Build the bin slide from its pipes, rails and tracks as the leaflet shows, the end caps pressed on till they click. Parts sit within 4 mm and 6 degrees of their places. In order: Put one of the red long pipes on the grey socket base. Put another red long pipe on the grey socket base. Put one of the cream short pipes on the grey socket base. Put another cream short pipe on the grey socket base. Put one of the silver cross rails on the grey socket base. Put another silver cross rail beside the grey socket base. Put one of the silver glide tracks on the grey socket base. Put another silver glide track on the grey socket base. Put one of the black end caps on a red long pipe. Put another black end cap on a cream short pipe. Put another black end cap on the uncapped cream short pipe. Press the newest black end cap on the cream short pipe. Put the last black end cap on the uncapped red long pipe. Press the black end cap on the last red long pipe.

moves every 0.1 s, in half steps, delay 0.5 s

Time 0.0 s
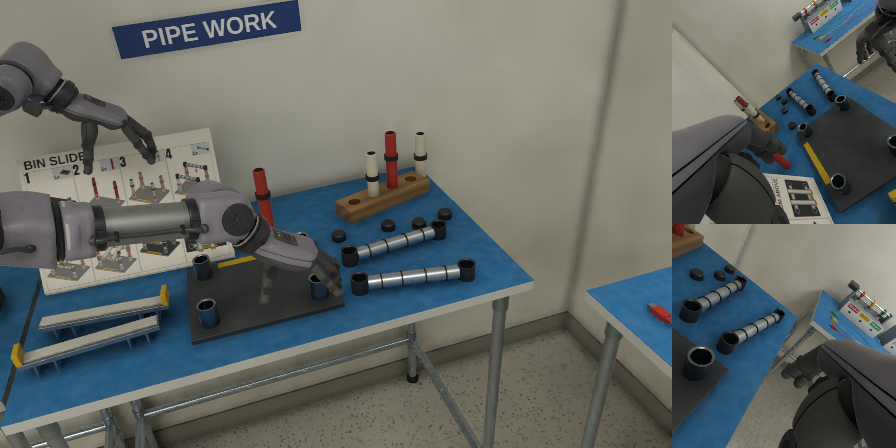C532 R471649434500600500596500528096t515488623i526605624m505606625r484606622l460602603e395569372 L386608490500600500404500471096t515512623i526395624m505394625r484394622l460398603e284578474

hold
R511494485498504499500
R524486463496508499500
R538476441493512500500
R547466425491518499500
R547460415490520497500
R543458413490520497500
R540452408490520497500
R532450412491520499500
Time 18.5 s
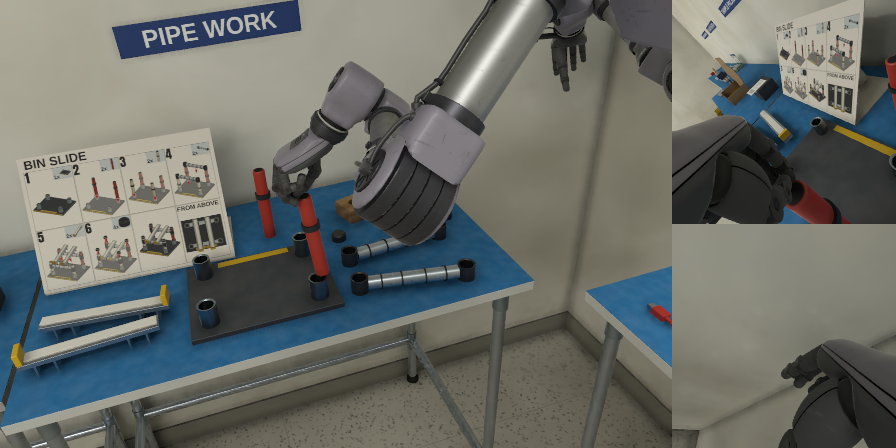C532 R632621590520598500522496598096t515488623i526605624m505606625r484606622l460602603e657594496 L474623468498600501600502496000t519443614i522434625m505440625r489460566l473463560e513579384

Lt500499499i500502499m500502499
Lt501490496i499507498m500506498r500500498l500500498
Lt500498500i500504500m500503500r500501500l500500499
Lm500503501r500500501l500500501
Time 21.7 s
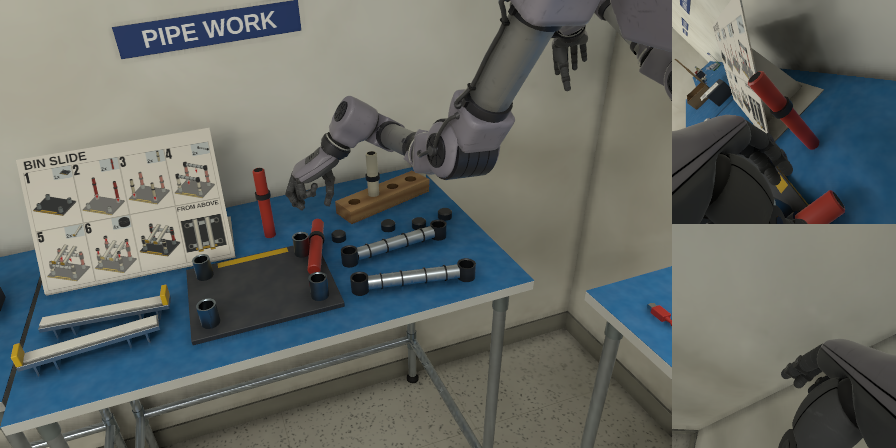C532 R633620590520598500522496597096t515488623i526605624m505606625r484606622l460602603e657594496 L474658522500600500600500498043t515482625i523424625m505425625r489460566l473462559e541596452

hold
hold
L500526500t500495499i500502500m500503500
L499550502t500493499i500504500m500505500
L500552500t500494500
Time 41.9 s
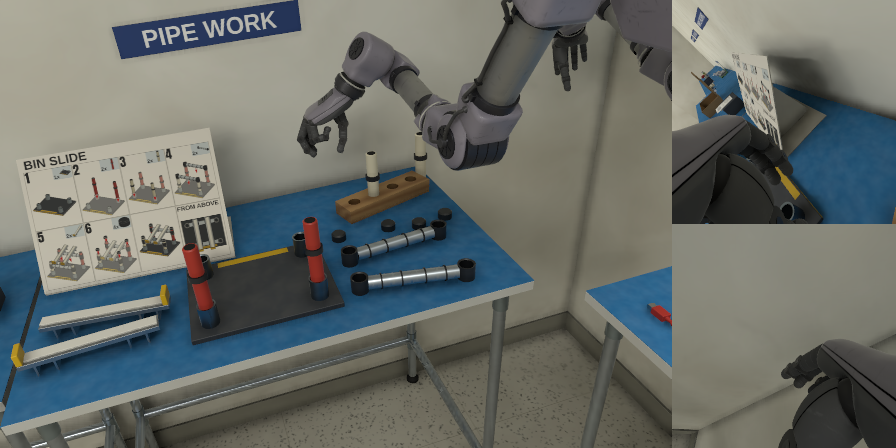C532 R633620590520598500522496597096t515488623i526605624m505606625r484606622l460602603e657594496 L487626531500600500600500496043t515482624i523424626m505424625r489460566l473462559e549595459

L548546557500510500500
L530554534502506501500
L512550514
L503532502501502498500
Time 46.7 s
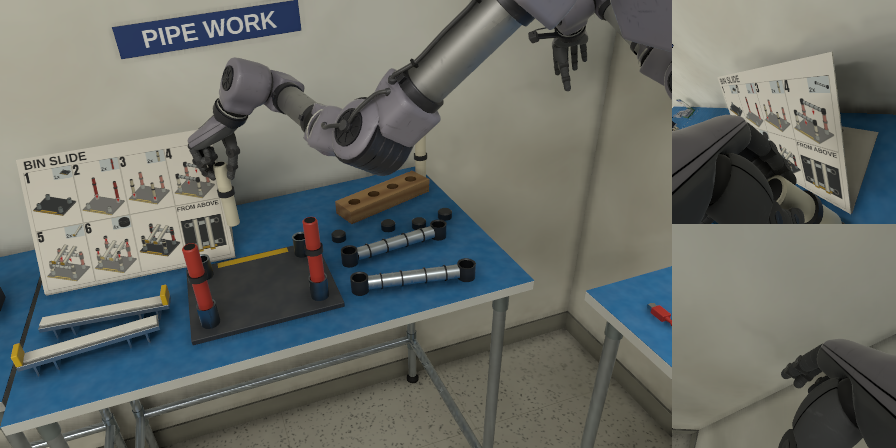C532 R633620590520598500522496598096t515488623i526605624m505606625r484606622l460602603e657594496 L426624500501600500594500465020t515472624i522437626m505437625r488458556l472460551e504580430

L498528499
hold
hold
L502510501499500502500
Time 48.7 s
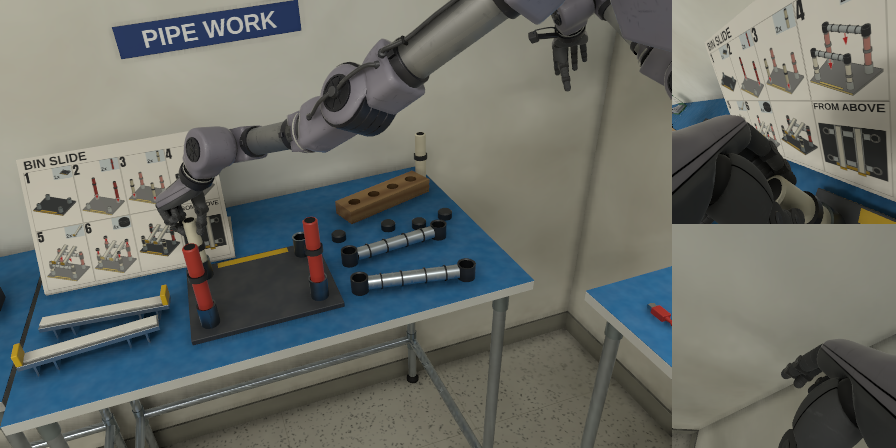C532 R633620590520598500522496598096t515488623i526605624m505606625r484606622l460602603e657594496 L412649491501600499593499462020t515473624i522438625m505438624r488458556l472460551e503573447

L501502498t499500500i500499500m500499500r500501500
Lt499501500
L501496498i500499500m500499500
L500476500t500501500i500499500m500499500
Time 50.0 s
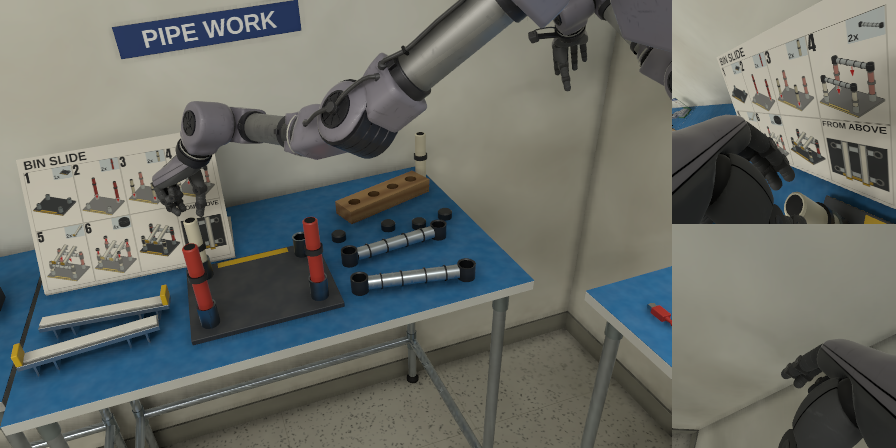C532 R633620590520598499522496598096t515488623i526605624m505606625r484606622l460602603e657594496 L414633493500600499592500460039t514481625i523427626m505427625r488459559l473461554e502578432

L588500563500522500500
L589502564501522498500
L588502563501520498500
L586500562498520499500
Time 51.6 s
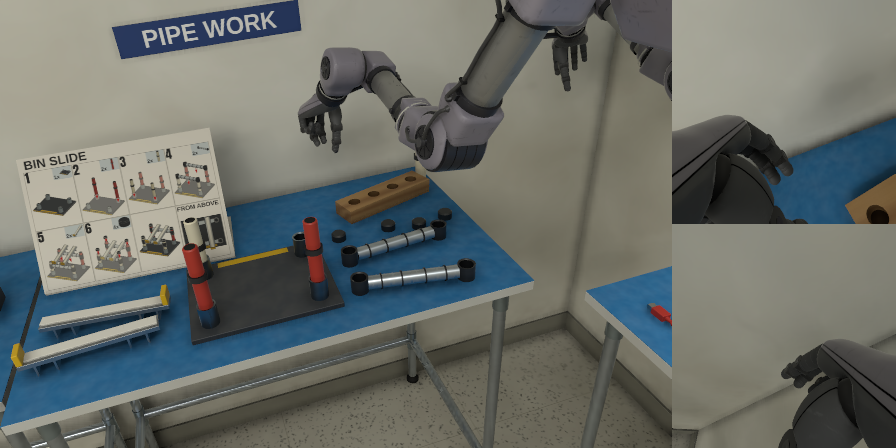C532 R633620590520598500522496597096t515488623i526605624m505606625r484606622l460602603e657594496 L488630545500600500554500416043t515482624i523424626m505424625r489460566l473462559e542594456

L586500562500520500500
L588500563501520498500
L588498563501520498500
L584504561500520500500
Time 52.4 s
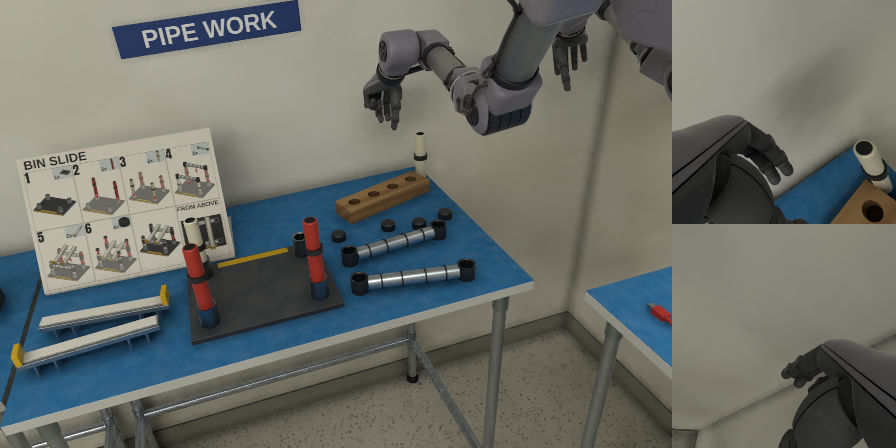C532 R633620590520598500522496598096t515488623i526605624m505606625r484606622l460602603e657594496 L526630572500600500527500404043t515482624i523424626m505424625r489460566l473462559e563585476

L502532501
hold
hold
hold
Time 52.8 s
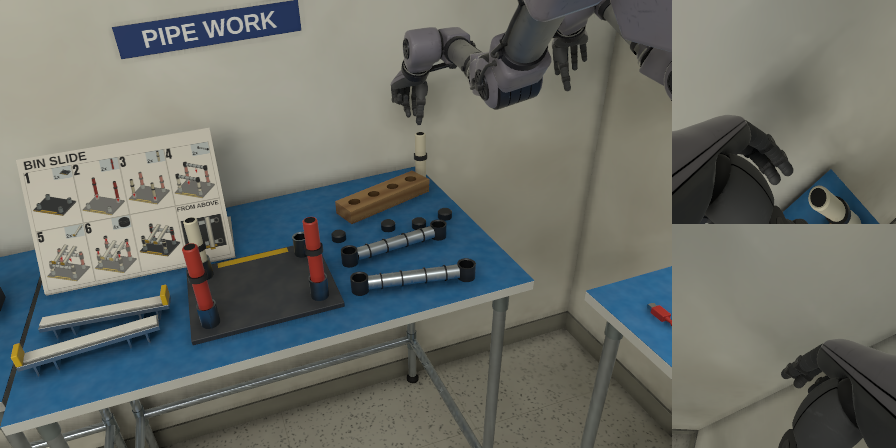C532 R633620590520598500522496597096t515488623i526605624m505606625r484606622l460602603e657594496 L541635583500600499514499401043t515482624i523424626m505424625r489460566l473462559e567578483

L501526498t500496500i500504500m500503500
L501550498t500495500i499506500m500505500
L501554498t500495500
L499538502t500495500i499506500m500504500
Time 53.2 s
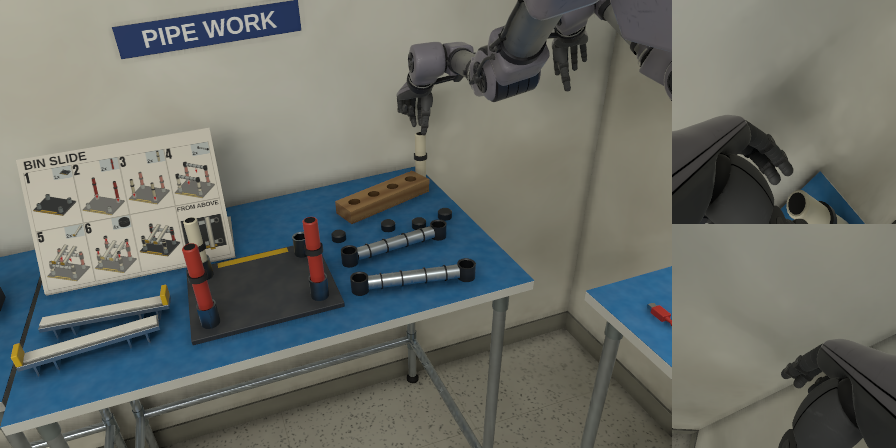C532 R633620590520598500522496598096t515488623i526605624m505606625r484606622l460602603e657594496 L542641584500600501513501401043t515482624i523424626m505424625r489460566l473462559e566578483

L497522500t500496500i499506500m500504500
Lt500496500i499506500m500504501
Lt500495500i499506500m500504501
Lt500495500i499507500m500505500
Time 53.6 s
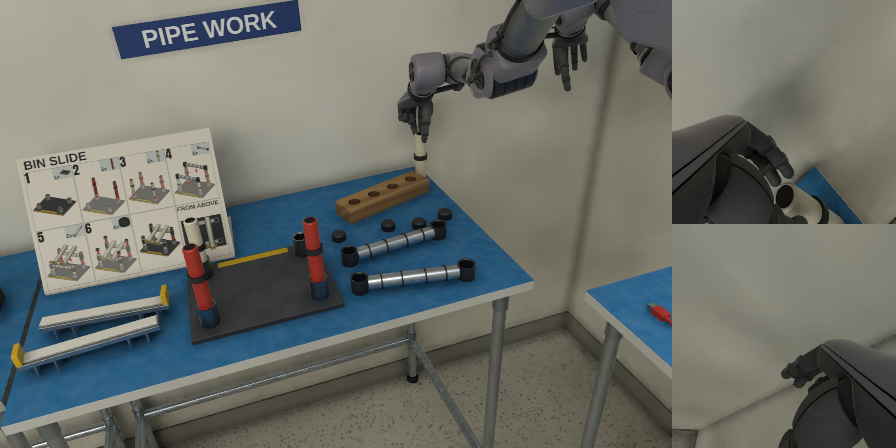C532 R633620590520598500522496598096t515488623i526605624m505606625r484606622l460602603e657594496 L542649583500600500513500401034t515478625i523430626m505428625r489460566l473462559e564576485

Lt500500499i500501499m500506499
Lt500500499i500501499m500506499
Lt500492498i499506498m500502499
Lt501483496i499510498m500503498r500500498l500500498
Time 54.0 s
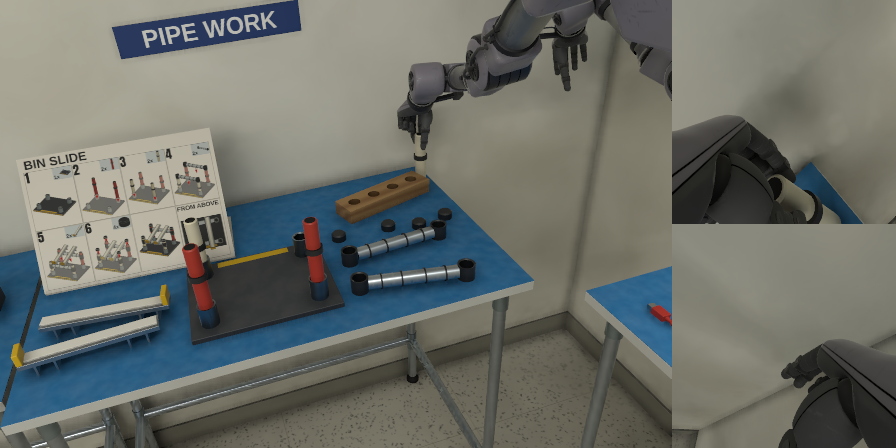C532 R633620590520598500522496598096t515488623i526605624m505606625r484606622l460602603e657594496 L542651583500600500513500401025t515474625i522435626m505433626r489460566l473462559e563574487

L502496501t501480495i499511497m500505497r500500497
L502478501m500507497l500500497
L500456500t503483496r500500497
L498442499i499511497r500500497l500500498
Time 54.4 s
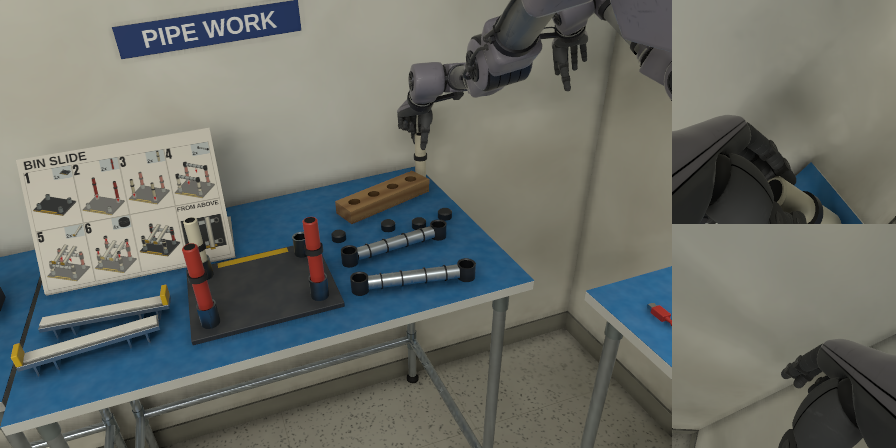C532 R633620590520598500522496598096t515488623i526605624m505606625r484606622l460602603e657594496 L542651583500600501513501401023t515475624i522437625m505437626r489460566l473462559e563574487

L497436498t503481495l500500498
L486430485t503479494i499513496m500508497r500500497l500500498
L471428469t503477493i499514495m500509496l500499498
L449448448m500510496r500499497l500499498
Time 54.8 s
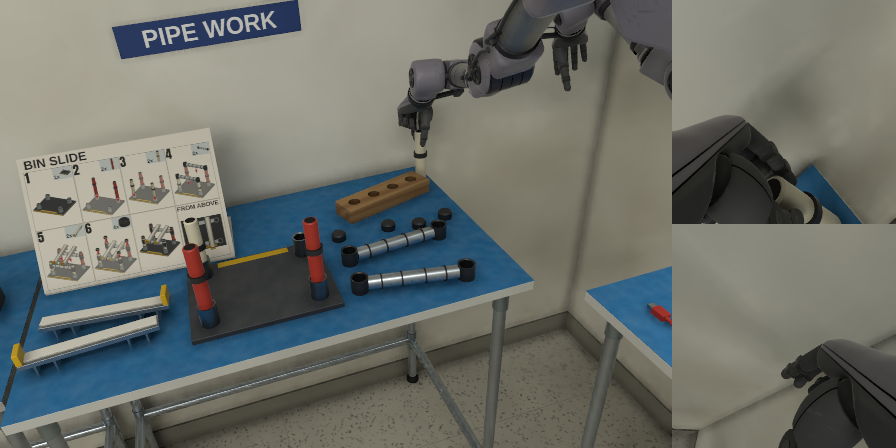C532 R633620590520598500522496598096t515488623i526605624m505606625r484606622l460602603e657594496 L542647584500600501514501401020t514473624i522438626m505436625r489460563l473462556e565577485

L430472432l500499498
L421488421r500499498l500499498
L423492422
L425494423
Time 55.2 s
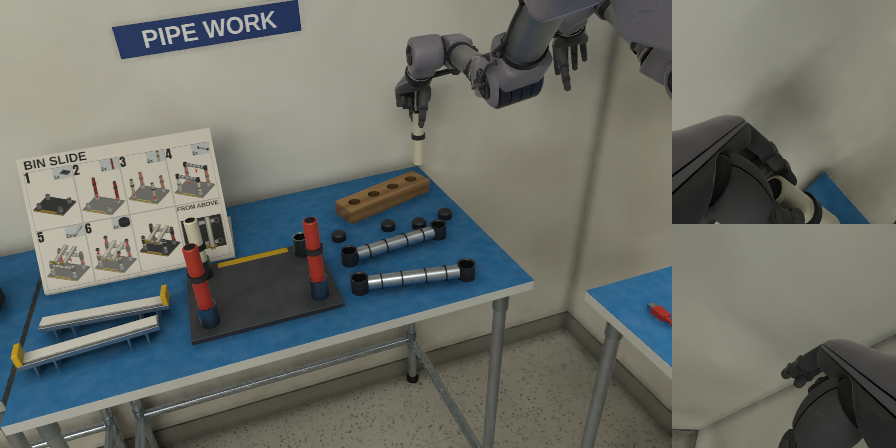C532 R633620590520598500522496598096t515488623i526605624m505606625r484606622l460602603e657594496 L539632580500600501514501401020t515472624i522438626m505436625r489460559l473462554e567582480

L423494422i499514495r500498499l500499499
L423494422
L423494422
L421494421
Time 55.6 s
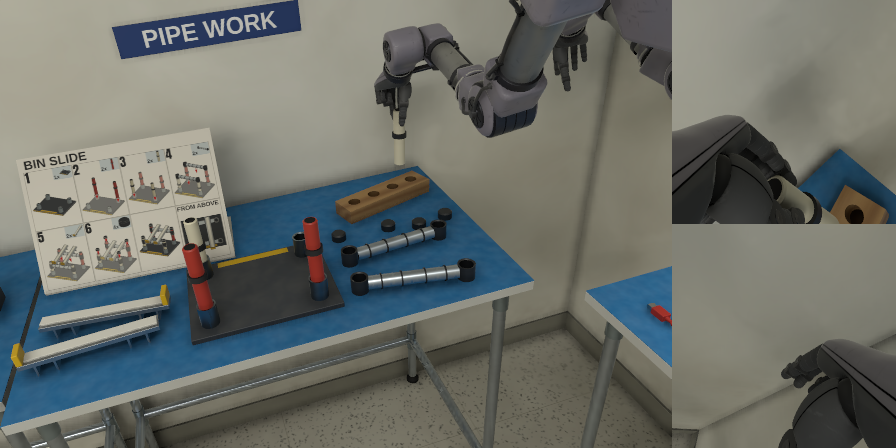C532 R633620590520598499522496598096t515488623i526605624m505606625r484606622l460602603e657594496 L524628565500600501514501401020t515472625i522438626m505436625r488459557l472461552e559591468

L423494422
L421492421
L421492421
L425492423
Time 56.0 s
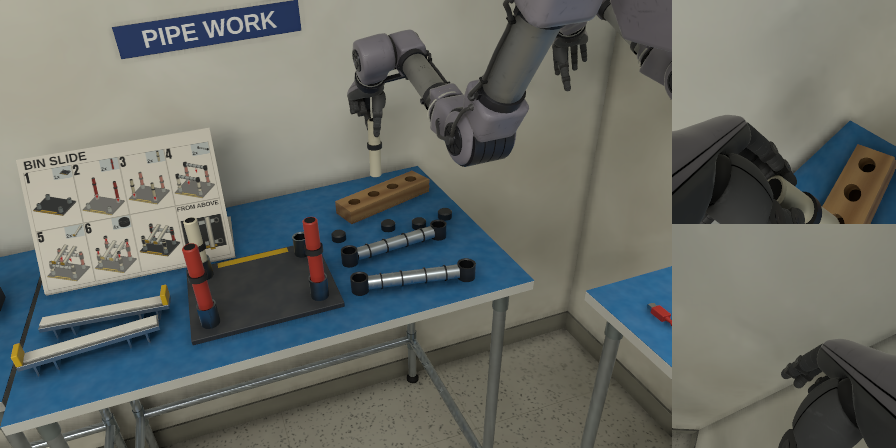C532 R633620590520598500522496598096t515488623i526605624m505606625r484606622l460602603e657594496 L507627548500600501514501401020t515472625i522438626m505436625r488457556l472460551e546596454

L425494423
L421494421
L423496422
L432514431
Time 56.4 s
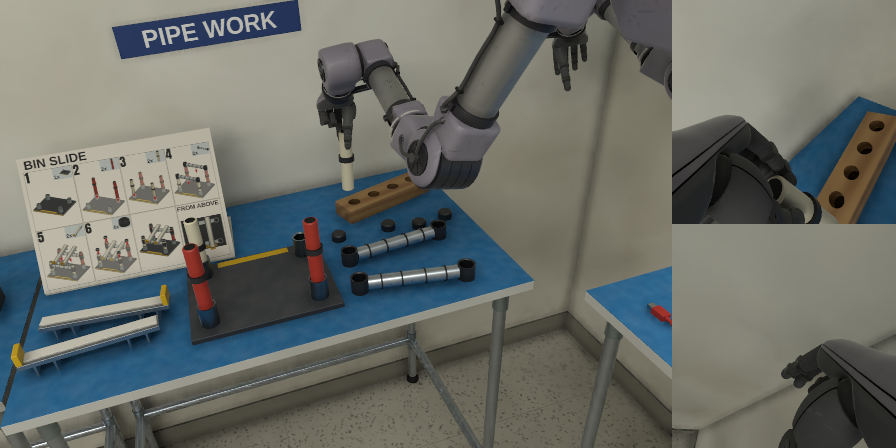C532 R633620590520598499522496598096t515488623i526605624m505606625r484606622l460602603e657594496 L491625531500600501513501401020t515472625i522438626m505436625r488457556l472460551e528596437

L442536441
L464550461
L485548484t504477493m500509497
L500530497
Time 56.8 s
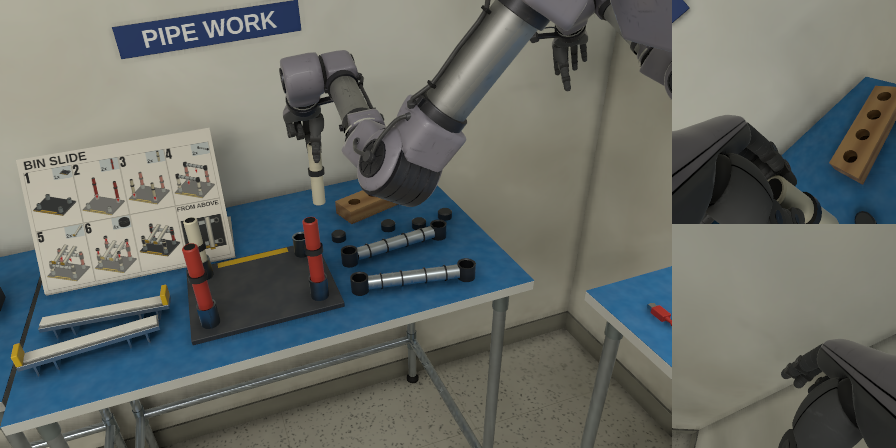C532 R633620590520598499522496598096t515488623i526605624m505606625r484606622l460602603e657594496 L474624515500600500513500401020t515472625i522438626m505436625r488457556l472460551e510586417

L500510500
hold
hold
hold
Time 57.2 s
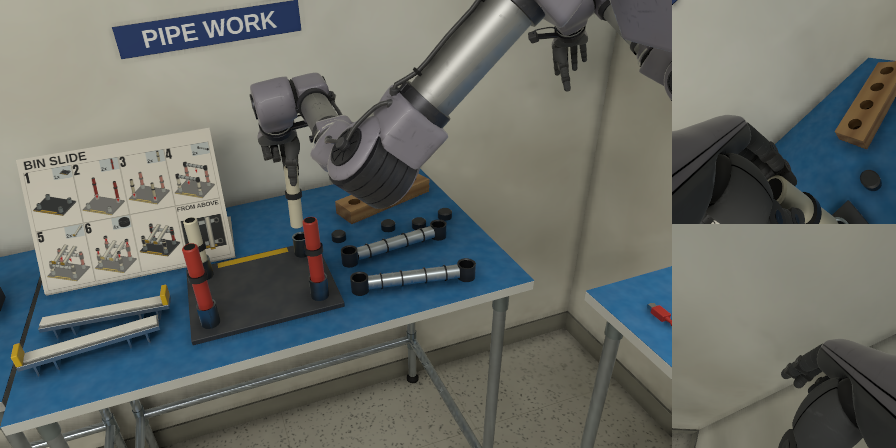C532 R633620590520598499522496598096t515488623i526605624m505606625r484606622l460602603e657594496 L466632506500600500513500401020t515472625i522438626m505436625r488457556l472460551e505582410

hold
L500506500
L503514500
L503520500501500498500
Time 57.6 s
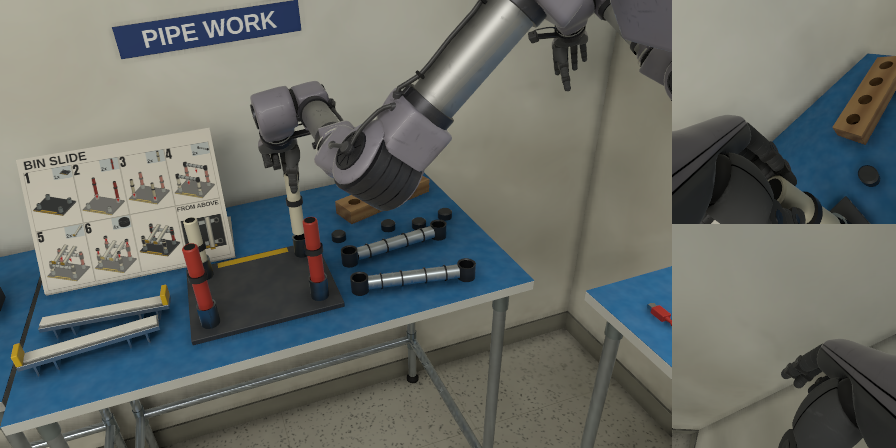C532 R633620590520598500522496598096t515488623i526605624m505606625r484606622l460602603e657594496 L466634506500600501514501401020t515472625i522438626m505437625r488457556l472460551e507583410

L500524500
L497540500
L500554500
L503552500
L500536500
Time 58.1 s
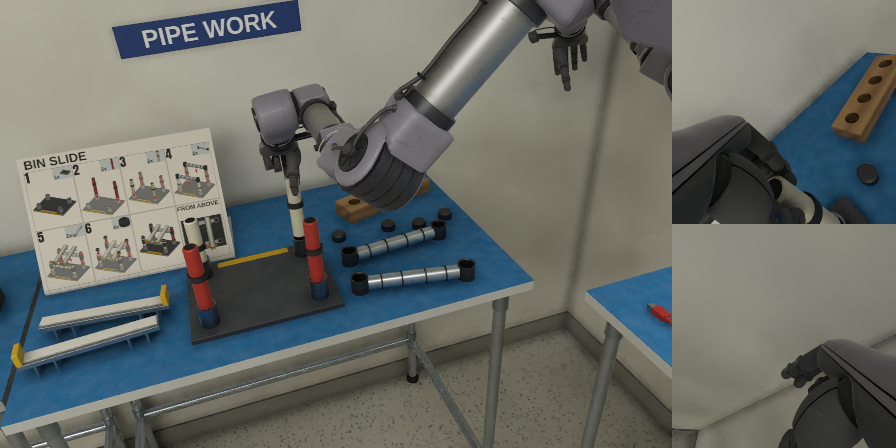C532 R633620590520598500522496598096t515488623i526605624m505606625r484606622l460602603e657594496 L466637506500600501513501401020t515472625i522438626m505437625r488457556l472460551e508584411

L499516502
hold
hold
Lt501482495i499511496m500506498
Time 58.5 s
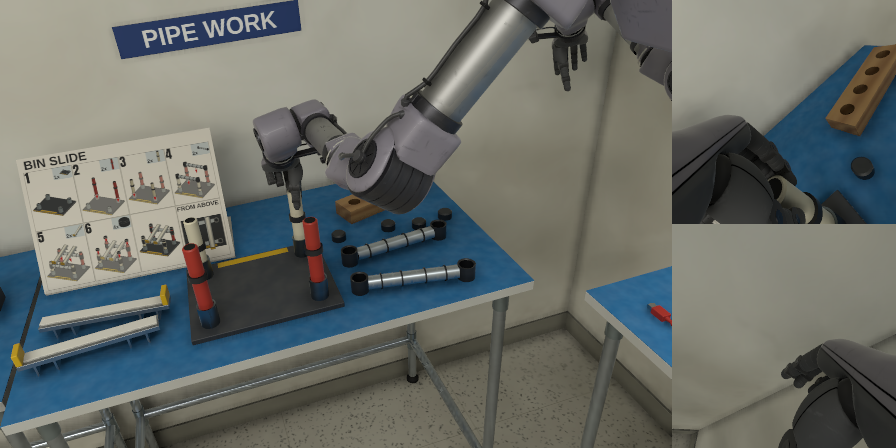C532 R633620590520598500522496598096t515488623i526605624m505606625r484606622l460602603e657594496 L466647506501600501513501401020t515472625i522438626m505437625r488457556l472460551e512588414

L501502498t500494499i500504499m500502499
L501500498t500501500i500499500m500499500
L501496498
L500476500t501500500i500499500m500499500
L502452501t501500500i500499500m500499500
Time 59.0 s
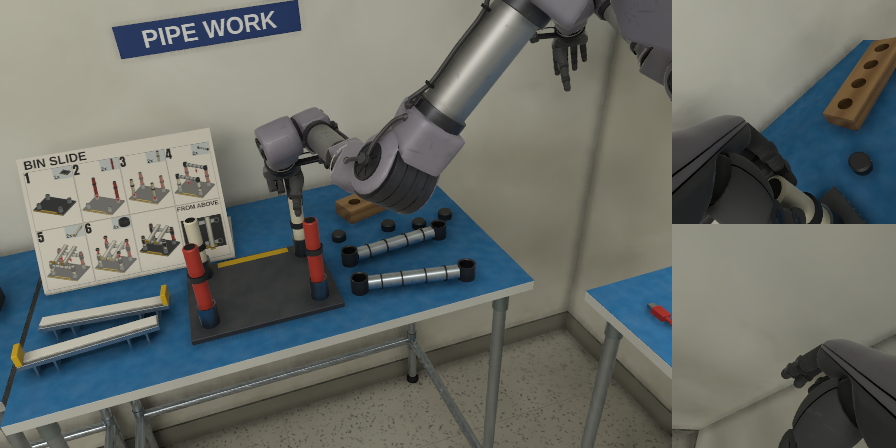C532 R633620590520598500522496598096t515488623i526605624m505606625r484606622l460602603e657594496 L466649506501600501513501401020t516473625i522439626m505437625r488457556l472460551e513588415

L509432501500498500500t500502500i500497500m500497500
L526432499500496500500t500506500i501492500m500494500r500501503l500501502
L557464499500492500500t499508500i501489500m500491500r500502506l500501504
L586506501498490499500i501490500m500492500r500503507l500501504
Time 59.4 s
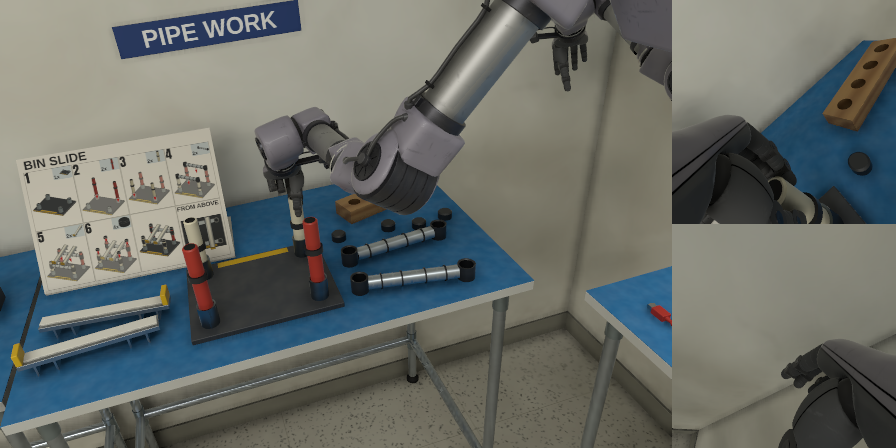C532 R633620590520598500522496598096t515488623i526605624m505606625r484606622l460602603e657594496 L466647506501600501514501401024t516475625i522437626m505435626r488457556l472460551e512588414

L602536502498488499500r500502506l500501505
L598544504500488500500t500501499i500498499r500501504l500501504
L596548503500488500500r500500503l500501504
L599550503500488500500
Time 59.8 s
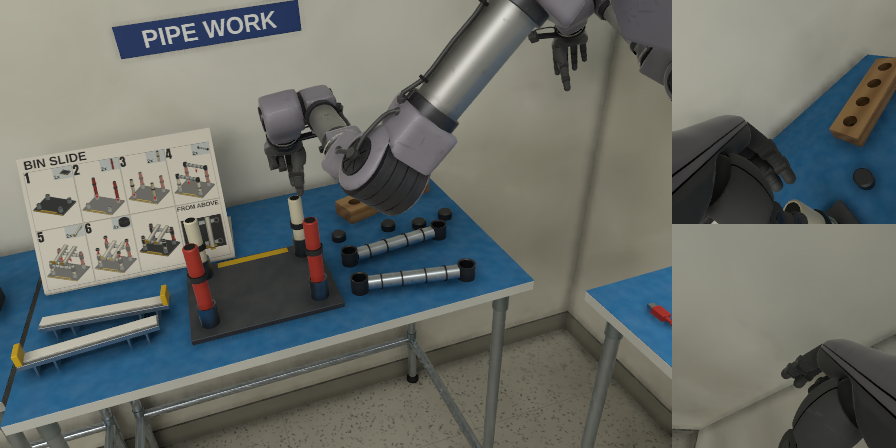C532 R632620590520598500522496598096t515488623i526605624m505606625r484606622l460602603e657594496 L472634506500600501517501401035t516480625i523430626m505429626r488458558l472461552e510585408

L598548504500488500500
L594550504500488500500
L582562503500490500500
L563574501497494500500
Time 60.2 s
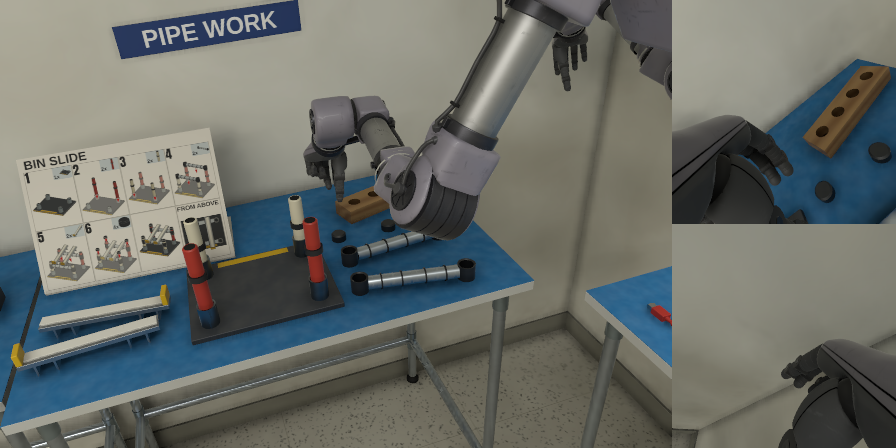C532 R633620590520598500522496598096t515488623i526605624m505606625r484606622l460602603e657594496 L493643506500600501526501403043t515483624i523425625m505424626r489460565l473462558e530598408

L537570500497496500500t500499500
L516554502500498500500
L503532500
hold
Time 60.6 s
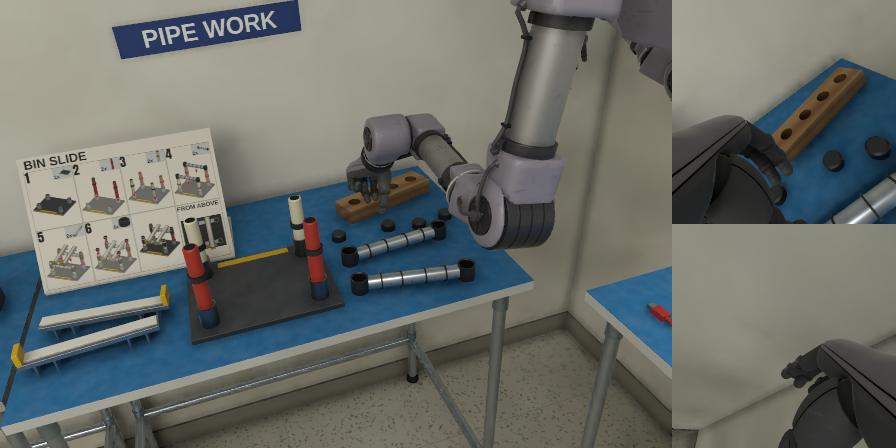C532 R633620590520598500522496597096t515488623i526605624m505606625r484606622l460602603e657594496 L513655507500600501534501406043t515483624i523425625m505424626r489460566l473462559e555605411

hold
hold
L498524499t500497500i500503500m500504499
L498548499t500496500i500504500m500506499
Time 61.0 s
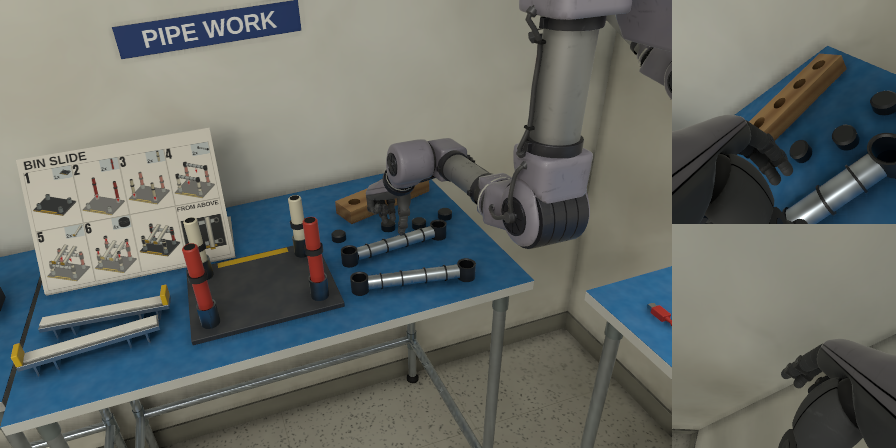C532 R633620590520598500522496598096t515488623i526605624m505606625r484606622l460602603e657594496 L518666507500600500536500407043t515482624i523425625m505424626r489460566l473462559e562606413

L498550499t500496500m500505500
L500540500t500496500i500504500m500504500
L500522500i500504500m500504500
Lt500497500i500504500m500505500
Lt500497500i500504500m500504500
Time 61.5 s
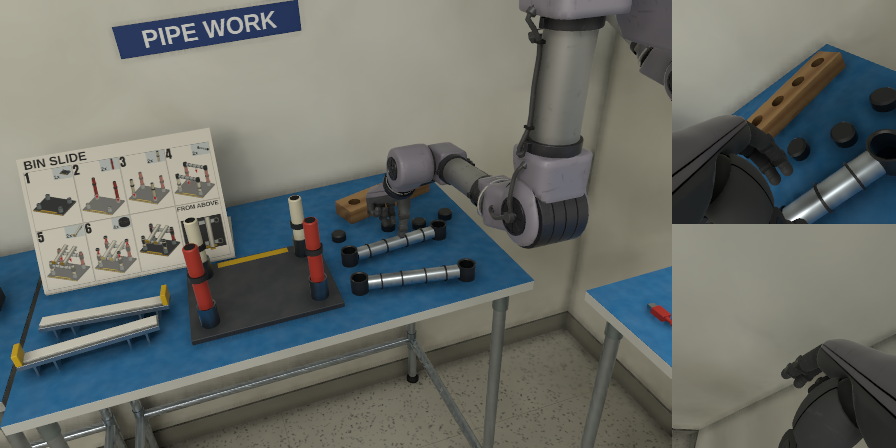C532 R633620590520598500522496598096t515488623i526605624m505606625r484606622l460602603e657594496 L518670507500600500536500407040t515481624i523426625m505426625r489460566l473462559e562606414

Lt500497500i500504500m500499500
Lt500496500i500504500m500499500
Lt500501500i500501500
Lt500491498i500504499m500506498r500500499
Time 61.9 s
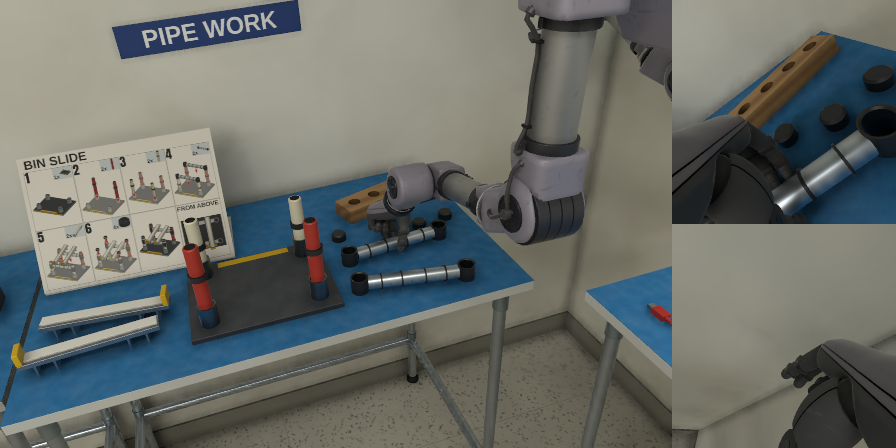C532 R633620590520598500522496598096t515488623i526605624m505606625r484606622l460602603e657594496 L518677507500600500536500407030t515477624i522431625m505432625r489460566l473462559e562606415

Lt501480494i499509497m500511496r500500497l500500497
Lt503472491i499513496m500514495
Lt503474491r500500497
L500494500t503474491i499513496m500513495r500500497l500500498
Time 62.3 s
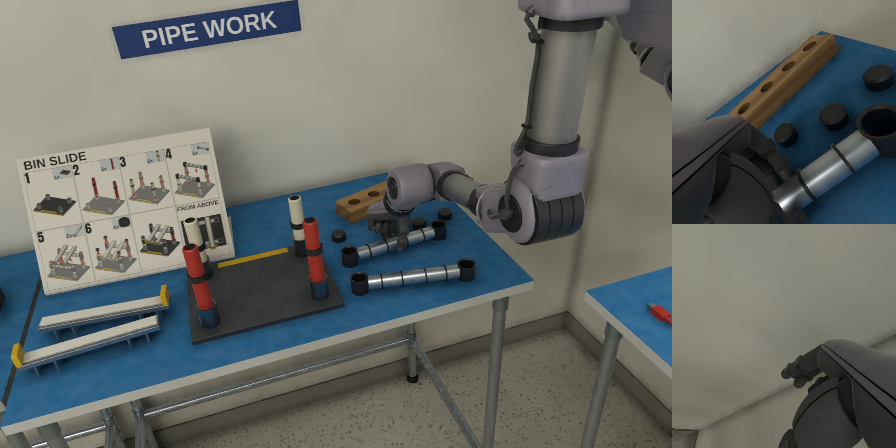C532 R633620590520598500522496598096t515488623i526605624m505606625r484606622l460602603e657594496 L518677507500600500536500407026t515475624i522434625m505432625r489460566l473462559e562606415

L500472500i499513496l500500498
L497442500r500500497l500500498
L492416501r500499497l500499498
L487398501
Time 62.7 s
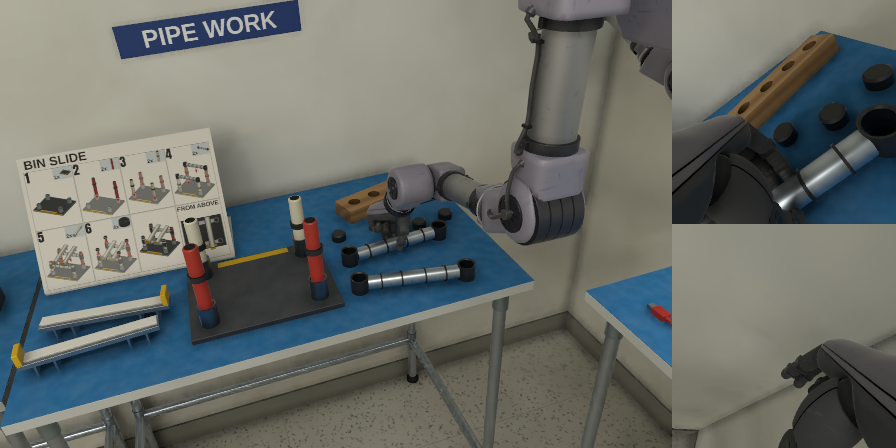C532 R633620590520598500522496598096t515488623i526605624m505606625r484606622l460602603e657594496 L518677507500600500536500407022t515472624i522435625m505435625r489460563l473462556e562606415

L477392498r500499498l500499498
L464396496500502500500
L447404494r500499498l500499498
L436414493500502500500
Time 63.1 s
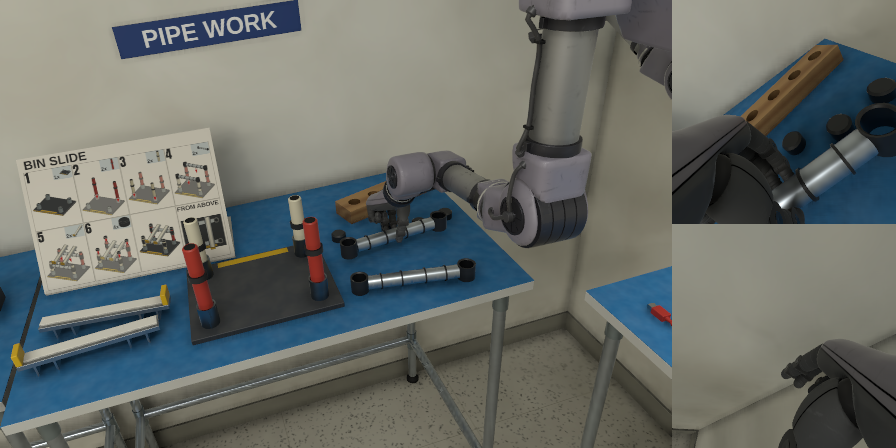C532 R633620590520598500522496598096t515488623i526605624m505606625r484606622l460602603e657594496 L517666507500600500536500407022t515472624i522435625m505435625r489460559l473462554e561605412

L421424493500502500500
L411438490498504499500
L402452489
L397464489500502500500
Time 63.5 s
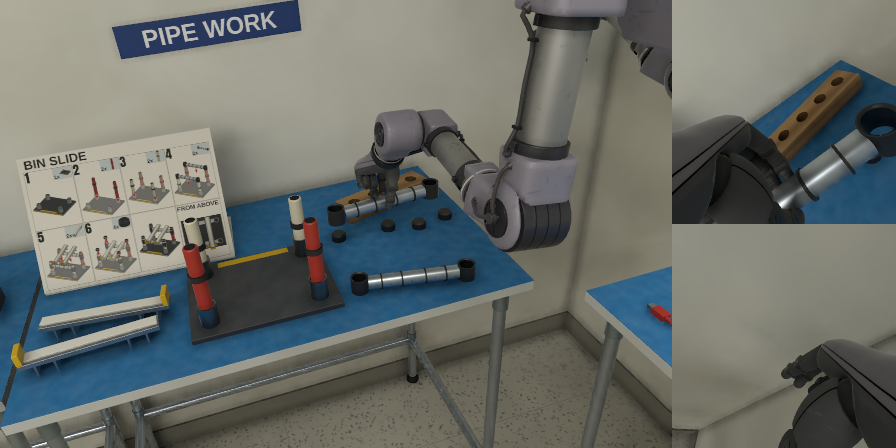C532 R633620590520598500522496598096t515488623i526605624m505606625r484606622l460602603e657594496 L510645506500600500535500406022t515472624i522435625m505435625r488458557l472461552e551604409

L397476489502504501500
L395482488
L393486487500502500500
L392488489500504500500
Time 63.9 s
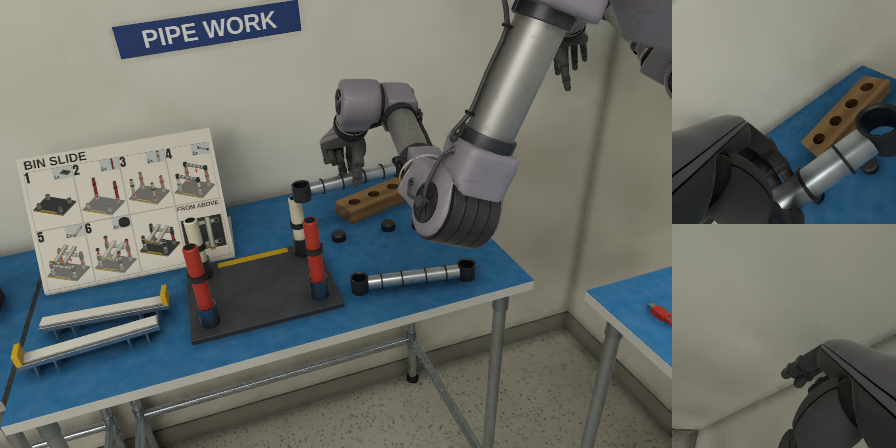C532 R633620590520598500522496598096t515488623i526605624m505606625r484606622l460602603e657594496 L491631504500600500533500406022t515472624i522435625m505435625r488458556l472460551e524594404

L388486488
L395490488500502500500
L402510489500504500500
L415532491
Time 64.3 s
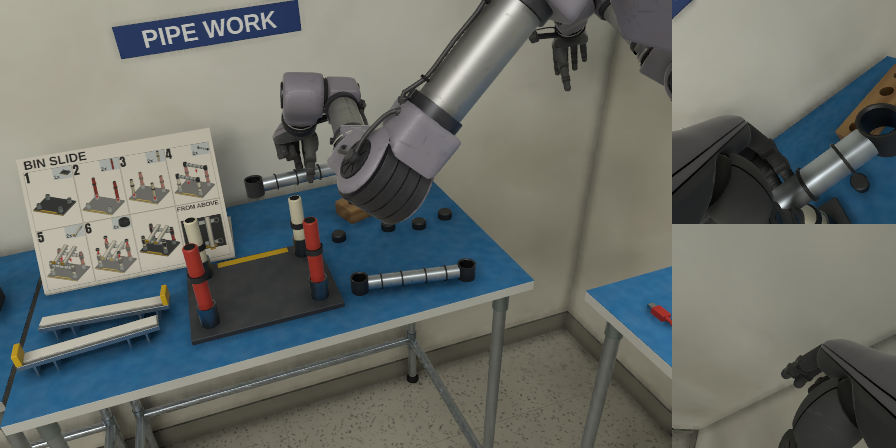C532 R633620590520598500522496598096t515488623i526605624m505606625r484606622l460602603e657594496 L469627501500600500531500405022t515472624i522435625m505435625r488458556l472460551e505579402

L447546494
L480548498
L497530500
L500510500
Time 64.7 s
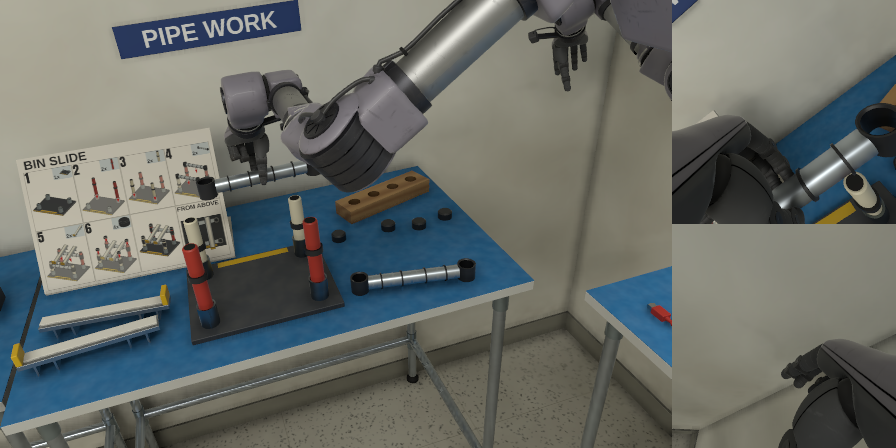C532 R633620590520598500522496598096t515488623i526605624m505606625r484606622l460602603e657594496 L446626499501600500528500404022t515472624i522435625m505435625r488458556l472460551e497572408

hold
hold
L500508500
L500516500499500502500
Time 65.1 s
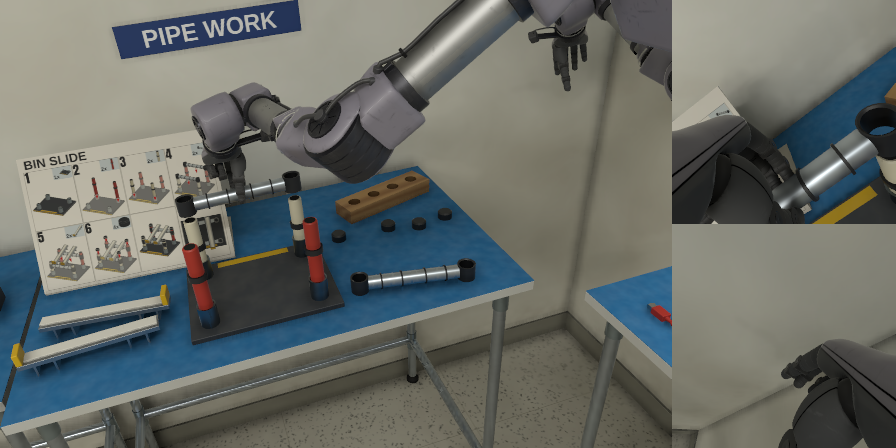C532 R633620590520598500522496598096t515488623i526605624m505606625r484606622l460602603e657594496 L439635498501600500527500404022t515472624i522435625m505435625r488458556l472460551e499575416

L503520500
L502522501t504474491i499514496r500499500
L500532500
L498542499
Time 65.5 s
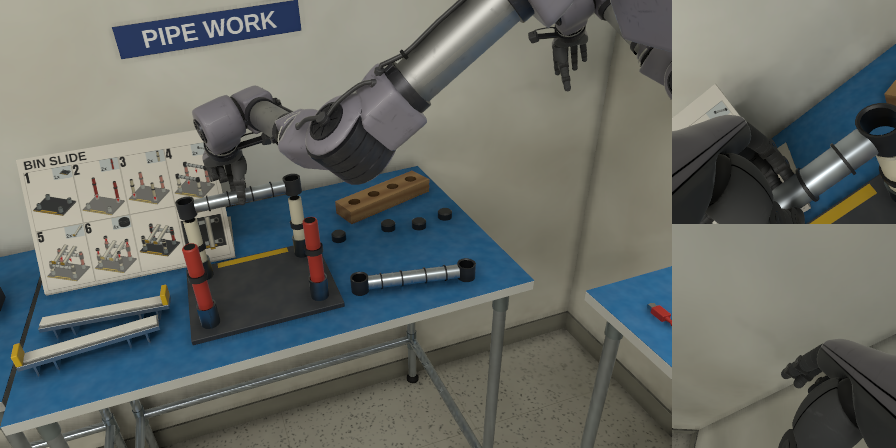C532 R633620590520598500522496598096t515488623i526605624m505606625r484606622l460602603e657594496 L439636498500600500527500404022t515472624i522435625m505435625r488458556l472460551e499575416

L500548500
L500546500
L500540500
L500532500
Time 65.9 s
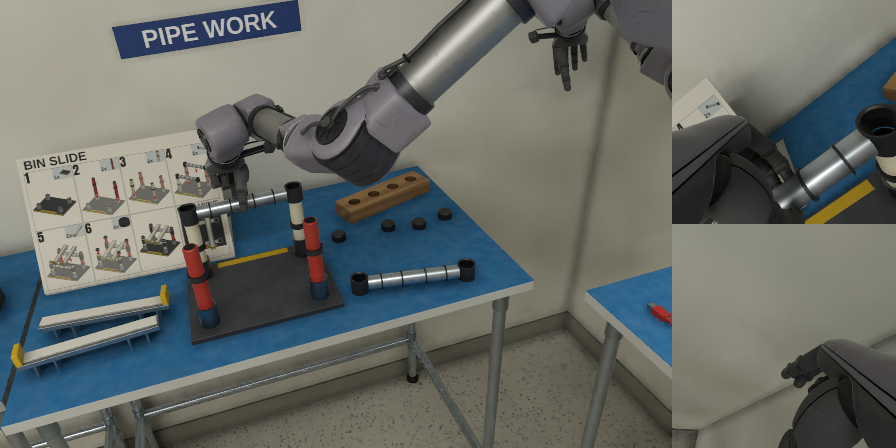C532 R633620590520598500522496598096t515488623i526605624m505606625r484606622l460602603e657594496 L439641498500600499527499404022t515472624i522435625m505435625r488457556l472460551e501578418

L500518500
hold
hold
L501504498500500500500
